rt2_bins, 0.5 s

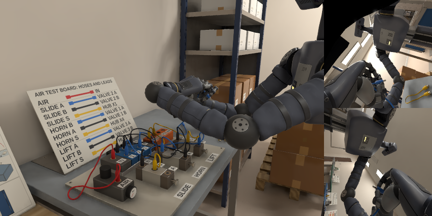R 442 -24 1051, -15 99 -4, -73 -8 68, 0, tips 18 35 106, 19 55 107, 7 45 63, -10 43 56, -22 41 51. L 466 9 1054, -35 -78 -52, 76 9 -64, 13, tips 18 -27 106, 17 -66 108, 6 -44 75, -10 -40 66, -21 -39 59. Base. Camera 448 938 1251, 18 -95 -25, -98 -19 0

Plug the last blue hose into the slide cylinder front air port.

0 128 127 129 128 128 128 255 128 128 128 128 128 128 128 128 128 128 128 128 128 128 128 122 118 130 130 128 126 220 128 128 128 128 128 128 128 128 128 128 128 128 128 128 128 128 128 128
